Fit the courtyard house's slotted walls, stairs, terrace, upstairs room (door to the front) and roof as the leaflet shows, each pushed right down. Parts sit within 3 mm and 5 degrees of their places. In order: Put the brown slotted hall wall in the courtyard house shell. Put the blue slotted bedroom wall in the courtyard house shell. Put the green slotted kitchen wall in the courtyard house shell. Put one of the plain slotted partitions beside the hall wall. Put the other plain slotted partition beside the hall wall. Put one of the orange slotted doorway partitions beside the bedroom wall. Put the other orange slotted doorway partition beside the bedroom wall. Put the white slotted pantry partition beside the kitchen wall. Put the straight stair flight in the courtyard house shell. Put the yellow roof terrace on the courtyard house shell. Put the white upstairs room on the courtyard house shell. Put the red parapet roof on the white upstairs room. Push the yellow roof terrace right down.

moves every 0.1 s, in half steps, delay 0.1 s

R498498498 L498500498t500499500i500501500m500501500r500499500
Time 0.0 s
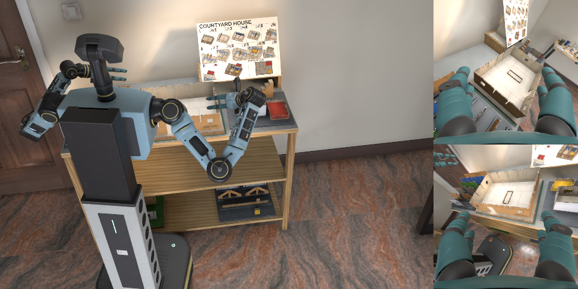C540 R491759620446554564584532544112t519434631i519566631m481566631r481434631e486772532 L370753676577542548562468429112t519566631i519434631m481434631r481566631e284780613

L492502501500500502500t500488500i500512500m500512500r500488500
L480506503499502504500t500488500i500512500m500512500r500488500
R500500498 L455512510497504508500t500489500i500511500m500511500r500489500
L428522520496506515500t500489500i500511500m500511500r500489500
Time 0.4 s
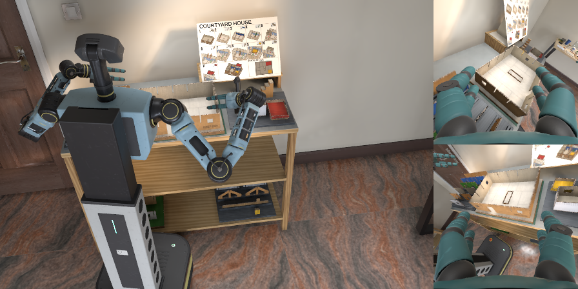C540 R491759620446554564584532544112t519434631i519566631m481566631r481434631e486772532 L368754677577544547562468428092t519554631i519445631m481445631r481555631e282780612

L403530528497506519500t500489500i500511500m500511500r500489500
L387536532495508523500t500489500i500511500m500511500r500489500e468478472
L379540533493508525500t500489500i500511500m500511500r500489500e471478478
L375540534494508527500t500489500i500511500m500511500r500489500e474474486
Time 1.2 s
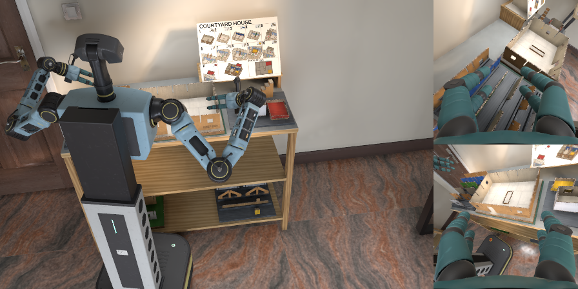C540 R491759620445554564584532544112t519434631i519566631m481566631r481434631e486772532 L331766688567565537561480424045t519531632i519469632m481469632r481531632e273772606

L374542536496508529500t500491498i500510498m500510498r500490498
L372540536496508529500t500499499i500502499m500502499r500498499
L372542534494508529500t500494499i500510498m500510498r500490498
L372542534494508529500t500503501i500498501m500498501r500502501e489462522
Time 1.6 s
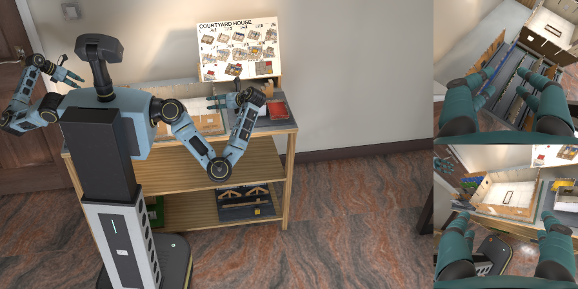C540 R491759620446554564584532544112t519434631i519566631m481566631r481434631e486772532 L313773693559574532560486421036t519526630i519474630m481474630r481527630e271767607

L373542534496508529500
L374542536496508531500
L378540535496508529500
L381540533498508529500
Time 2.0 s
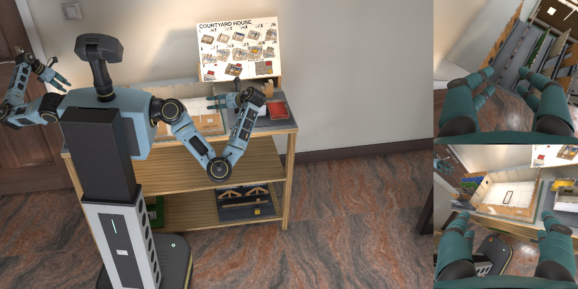C540 R491759620446554564584532544112t519434631i519566631m481566631r481434631e486772532 L293780699549582528557493418039t519528631i519472631m481472631r481528631e269761611

L401534526497506525500
L424524519499504520500
L453514511
hold
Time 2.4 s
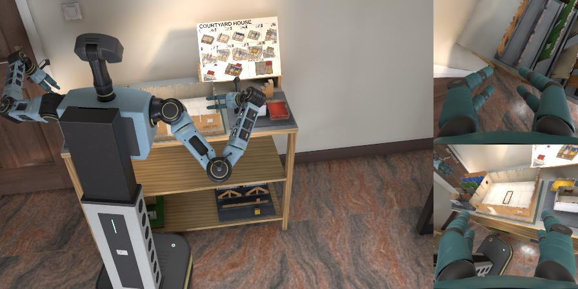C540 R491759620446554564584532544112t519434631i519566631m481566631r481434631e486772532 L277785703540588525554499416040t519528631i519472631m481472631r481528631e270756617

L490502501
hold
hold
L500500498
hold
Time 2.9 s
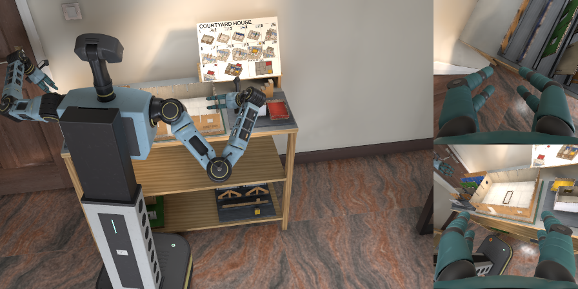C540 R491759620446554564584532544112t519434631i519566631m481566631r481434631e486772532 L276786704538589525555500416040t519528631i519472631m481472631r481528631e270756618

B499501496
B495504484
B490507469
B486511454
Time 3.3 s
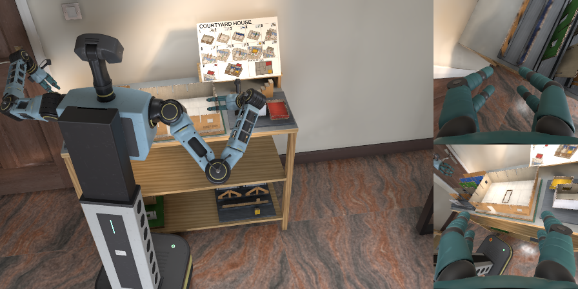C540 R492759616448554566585532542112t519434631i519566631m481566631r481434631e485772529 L279786706539589523552500414040t519528631i519472631m481472631r481528631e271756619

B482514443
B480516435
B479517430
B479518429
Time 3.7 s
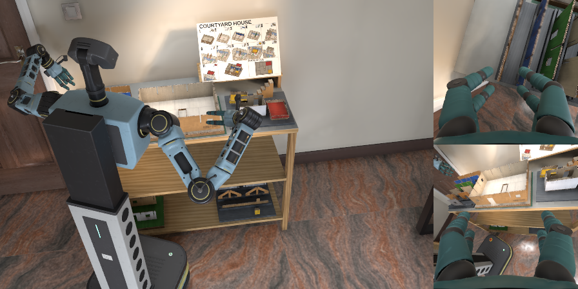C540 R491759584462554575592532523112t519434631i519566631m481566631r481434631e466772500 L302786716543589515533500406040t519528631i519472631m481472631r481528631e276756634

B479517433
B481515440
B485512450
B489509463
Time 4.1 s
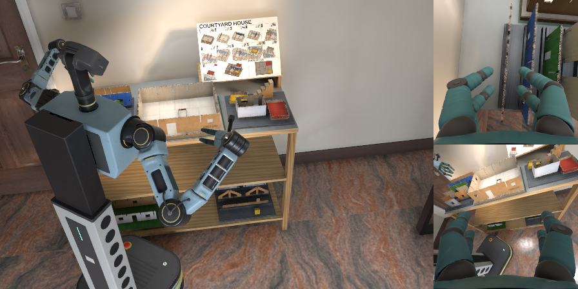C540 R486758560475554581595532508112t519434631i519566631m481566631r481434631e450772483 L321786721545589508517500401040t519528631i519472631m481472631r481528631e282756644

B493505479
hold
hold
hold
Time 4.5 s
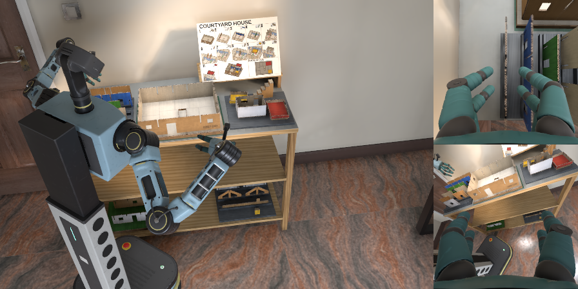C540 R484758552480554582595532503112t519434631i519566631m481566631r481434631e441772475 L328786723545589505512500401040t519528631i519472631m481472631r481528631e285756648

hold
hold
L498512497t500496500i500504500m500504500r500496500
L498528497t500495500i500506500m500506500r500494500
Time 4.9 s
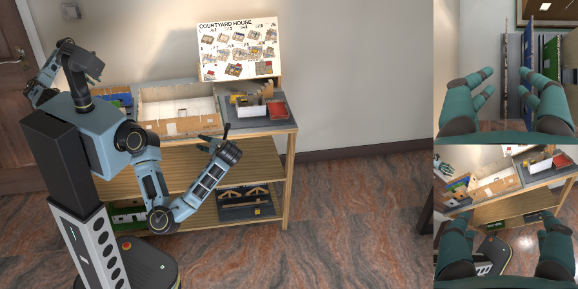C540 R484759553480554582595532503112t519434631i519566631m481566631r481434631e441772476 L328786723545589505512500401040t519528631i519472631m481472631r481528631e285756648

L501554497t500495500
L501572497t500495500i500506500m500506500r500494500
L501578497501500502500t500495500i500506500m500506500r500494500
L498570497t500495500i500506500m500506500r500494500
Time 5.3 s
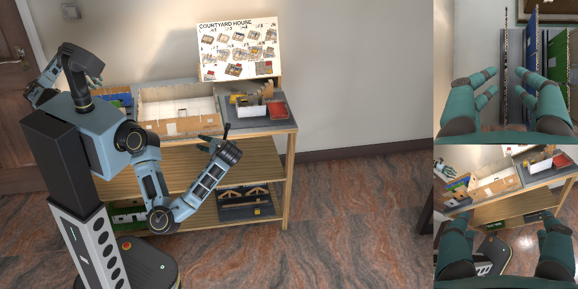C540 R484759553480554582595532503112t519434631i519566631m481566631r481434631e441772476 L328796722545589505512500401025t519521631i519480631m481480631r481520631e285759646

L498556497t500495500i500506500m500506500r500494500
L499540498t500495500i500506500m500506500r500494500
L499524498t500495500i500506500m500506500r500494500
L499512498t500495500i500506500m500506500r500494500
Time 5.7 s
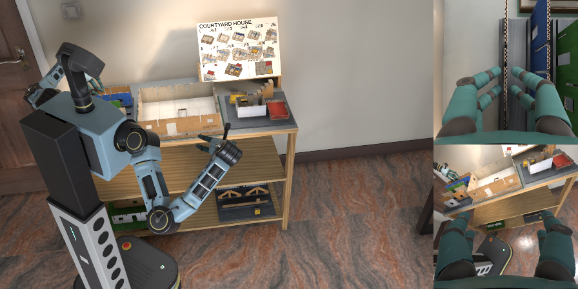C540 R484759553480554582595532503112t519434631i519566631m481566631r481434631e441772476 L328804722545589505512500401013t519515631i519486631m481486631r481514631e285761646

Lt500495500i500506500m500506500r500494500
Lt500495500i500506500m500506500r500494500
Lt500495500i500506500m500506500r500494500
Lt500495500i500501500m500501500r500499500
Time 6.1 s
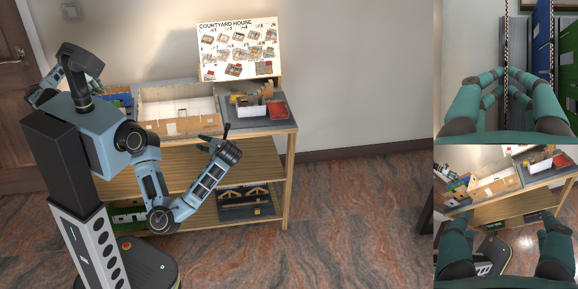C540 R484759553480554582595532503112t519434631i519566631m481566631r481434631e441772476 L328805722545589505512500401002t519510631i519492632m481491632r481509632e285762645

Lt500491496i500516492m500516492r500484492
Lt500482489i500530480m500530480r500470480
Lt500475482i500539468m500539468r500461469
Lm500538470
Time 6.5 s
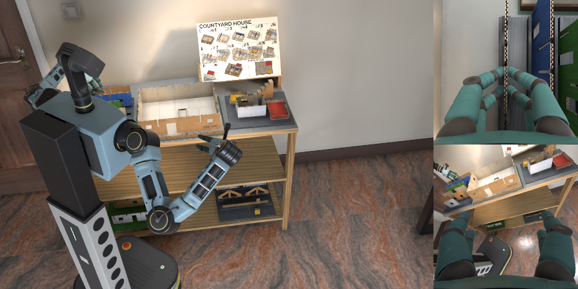C540 R484759553480554582595532503112t519434631i519566631m481566631r481434631e441772476 L328805722545589505512500401000t519507630i519493631m481493631r481507631e285762645

Lt500476484i500537470r500463470
L501496497t500477485
L501486497
L499476498
L499462498
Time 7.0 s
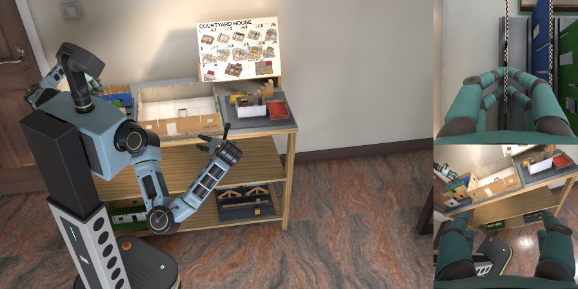C540 R484759553480554582595532503112t519434631i519566631m481566631r481434631e441772476 L328803722545589506512500401000t519507630i519494631m481493631r481507631e285761645

L499448498
L499422498
L499396498e502472513
L501374497e506466520
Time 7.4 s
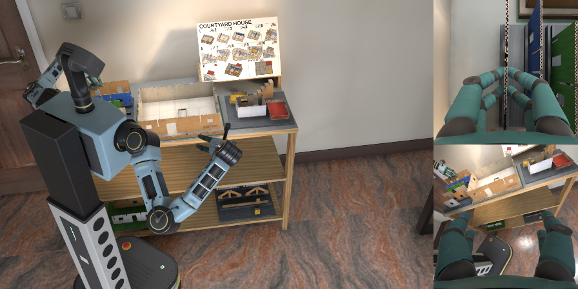C540 R484759553480554582595532503112t519434631i519566631m481566631r481434631e441772476 L328795723545589506512500401000t519507630i519494631m481493631r481507631e284759646

L502360496e513462523
L514362488499492498500
L531376479500482500500
L554416466500468500500
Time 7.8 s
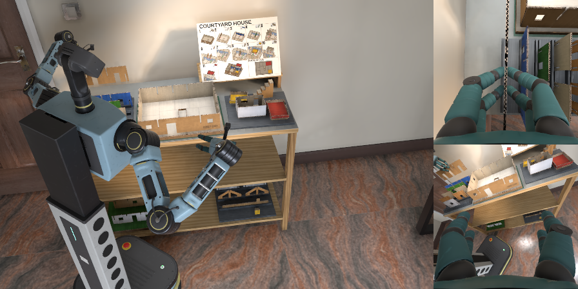C540 R484759553480554582595532503112t519434631i519566631m481566631r481434631e441772476 L329773722545589507514500401000t519507630i519494631m481493631r481507631e286753649

L574456457502458499500
L589484449502452499500e487518485
L594498446502450499500e494524487
L595504445501450497500e507524495
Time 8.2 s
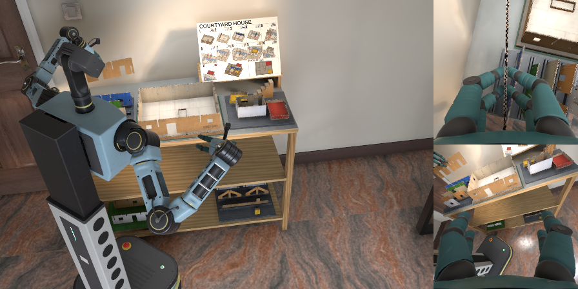C540 R484759553480554582595532503112t519434631i519566631m481566631r481434631e441772476 L341766716541590517536502407000t519507630i519494631m481493631r481507631e284752649

L595506445501450497500e517524503
L597506446501450497500e530524511
L597506446502448499500e544526518
L597506446502448499500e560526524
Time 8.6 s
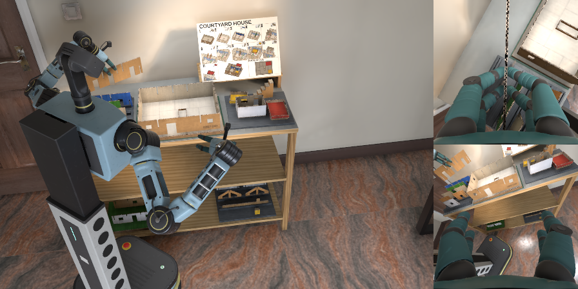C540 R484759553480554582595532503112t519434631i519566631m481566631r481434631e441772476 L356767708534589529561502421000t519507630i519494631m481493631r481507631e286756649

L597504446502448499500
L597504446502448499500e579508534
L595504447502448499500e580494535
L595504447502448499500e582484536
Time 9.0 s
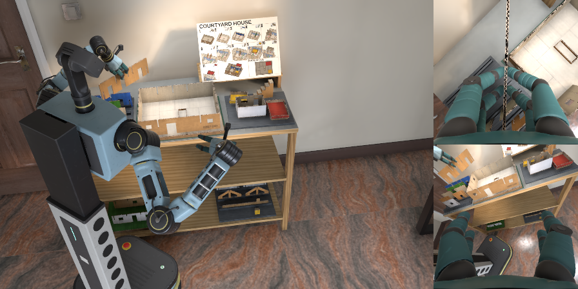C540 R484759553480554582595532503112t519434631i519566631m481566631r481434631e441772476 L372768700524589538581503442000t519507630i519494631m481493631r481507631e297760653

L595504447502450499500e591474535
L595504447500450500500e597468533
L595504447500448500500e606464527
L595504447501448502500e611460521
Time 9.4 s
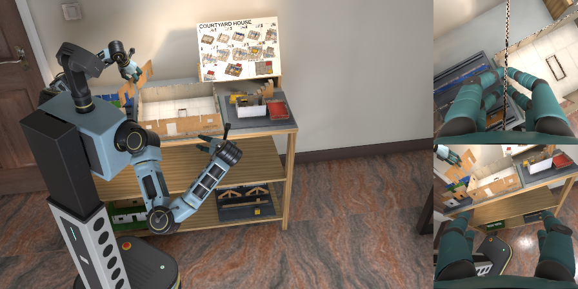C540 R484759552480554582595532503112t519434631i519566631m481566631r481434631e441772476 L387769692512589543594503467000t519507630i519494631m481493631r481507631e311756659

L593504449503448501500e616454513
L590504451503450501500e613450506
L584504453500452500500e607448497
L568502461500462500500t500477486m500538469e588452494
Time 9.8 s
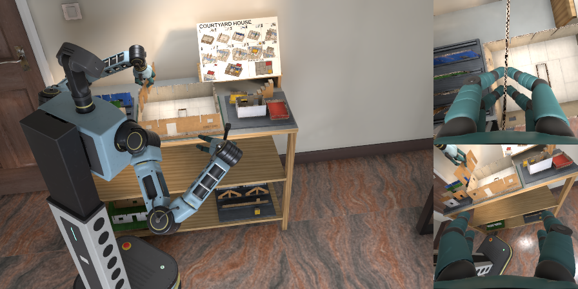C540 R484759552480554582595532503112t519434631i519566631m481566631r481434631e441772476 L404770683496589545600505499000t519507630i519494631m481493631r481507631e334748662

L549500472500472500500e565460492
L526500485
hold
hold
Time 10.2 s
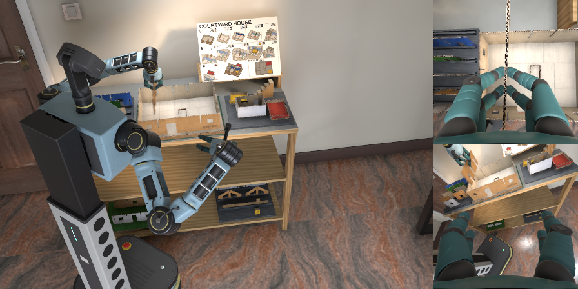C540 R485759552480554582595532503112t519434631i519566631m481566631r481434631e441772476 L410771679490589545599505511000t519507630i519494631m481493631r481507631e341743661

hold
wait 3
L496498498
L494498499
hold
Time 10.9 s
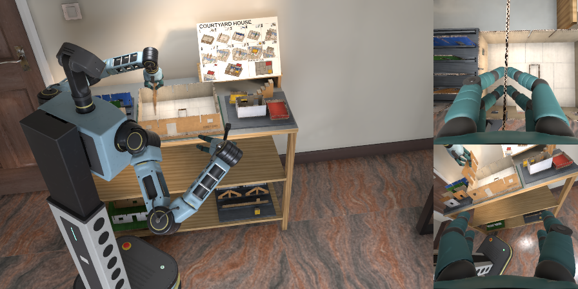C540 R484759552480554582595532503112t519434631i519566631m481566631r481434631e441772476 L410771679491589545599505511000t519507630i519494631m481493631r481507631e342743661

L494498499500498500500
hold
hold
hold
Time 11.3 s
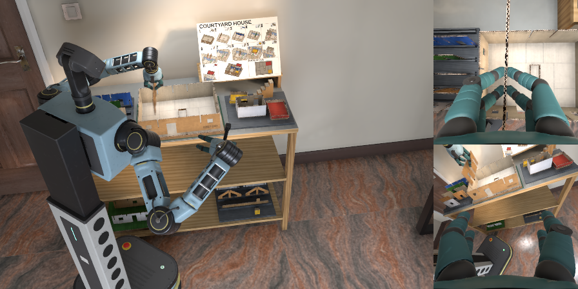C540 R484759552480554582595532503112t519434631i519566631m481566631r481434631e441772476 L410770679490589544599505512000t519507630i519494631m481493631r481507631e342743661

L497506499
L498514501e494496502
L497528502499496498500t500478487e492494503
L495536503e491488504
L495536503499494498500e492492503
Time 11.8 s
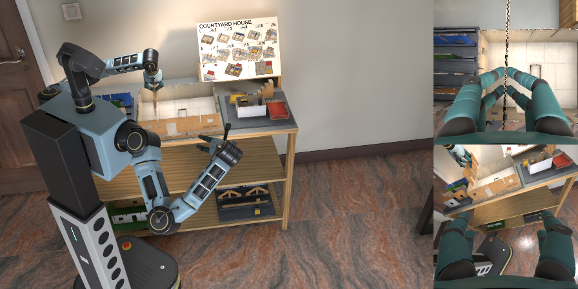C540 R484759552480554582595532503112t519434631i519566631m481566631r481434631e441772476 L410773679490589544599505513000t519507630i519494631m481493631r481507631e341742661

L496530501e492490503
L496518501
hold
hold
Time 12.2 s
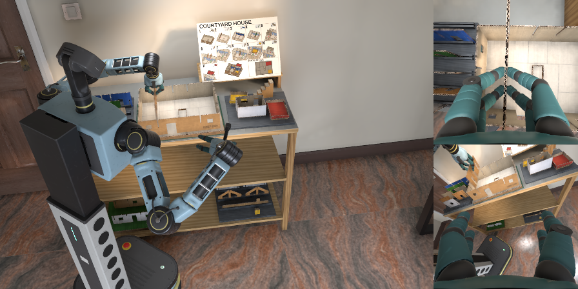C540 R484759552480554582595532503112t519434631i519566631m481566631r481434631e441772476 L410778680489589544599504515000t519507630i519494631m481493631r481507631e340741661

hold
L497500499
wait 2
L497502499499500498500
L497504499e498494501
L497506499e497486502
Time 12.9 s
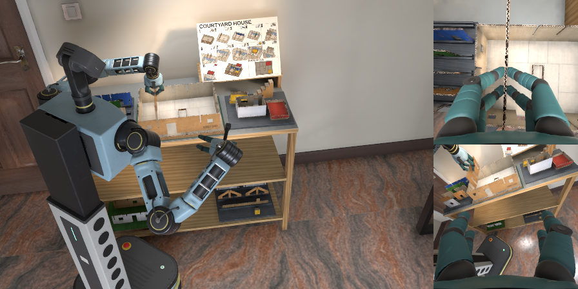C540 R484759552480554582595532503112t519434631i519566631m481566631r481434631e441772476 L410778680490590543599504515000t519507630i519494631m481493631r481507631e340741661

L497506499e498488501
L497508499e498488501
L497508499e498488501
L497510499e494486502
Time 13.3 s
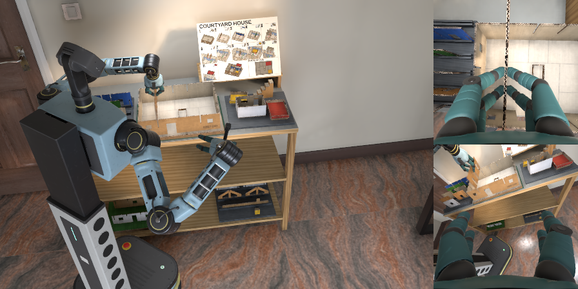C540 R485759552480554582595532503112t519434631i519566631m481566631r481434631e441772476 L410780680490590543599504515000t519507630i519494631m481493631r481507631e339739662

L497510499e498488501
L497510499e498490501
L497512499
L497514499
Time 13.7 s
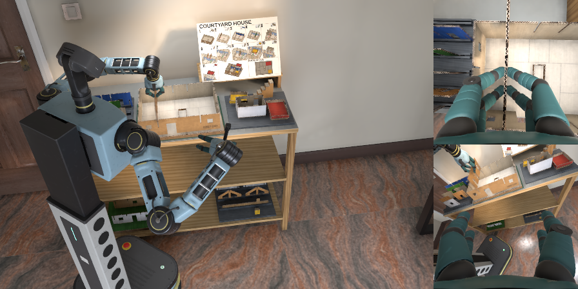C540 R484759552480554582595532503112t519434631i519566631m481566631r481434631e441772476 L410782680490590543599504515000t519507630i519494631m481493631r481507631e339737662

L497514499
L497514499
L497514499
L497514499
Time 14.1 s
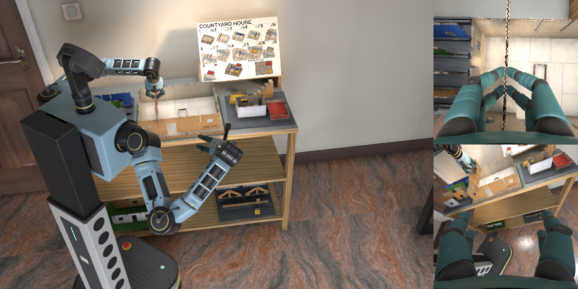C540 R484759552480554582595532503112t519434631i519566631m481566631r481434631e441772476 L410784680490590543599504515000t519507630i519494631m481493631r481507631e339737662

L497514499
L497516499t500479488m500538468r500463470
L497516499
L497514499
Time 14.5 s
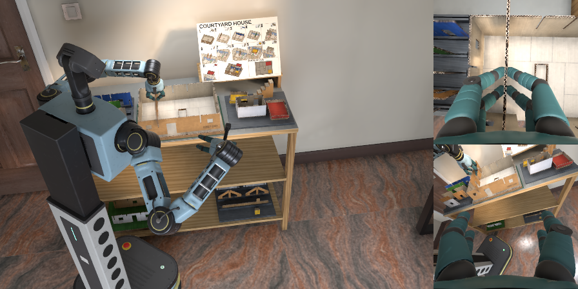C540 R484759552480554582595532503112t519434631i519566631m481566631r481434631e441772476 L410787680490590543599504515000t519507630i519494631m481493631r481507631e339739662

L497514499
L497514499
L497514499
L497514499
